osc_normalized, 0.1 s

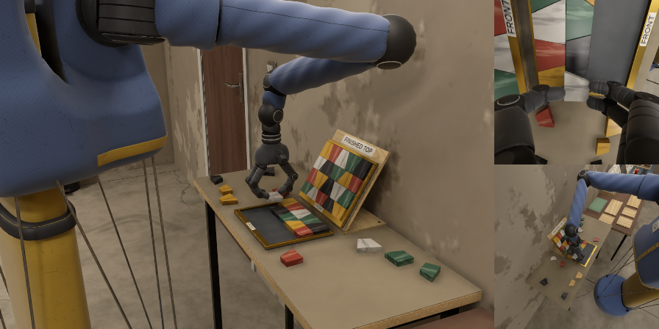R 573 -80 53, 0 0 -100, -94 34 0, 35, tips 0 -30 159, 15 28 160, -15 28 160. Base. Camera -412 -1162 669, 60 73 -33, 76 -64 -4

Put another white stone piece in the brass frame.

[0.003, 0.004, -0.015, 0.000, 0.000, 0.000, 0.73, 0.000, 0.000, 0.000, 0.000, 0.000, 0.000, 0.000, 0.000, 0.000, 0.000, 0.000, 0.000]
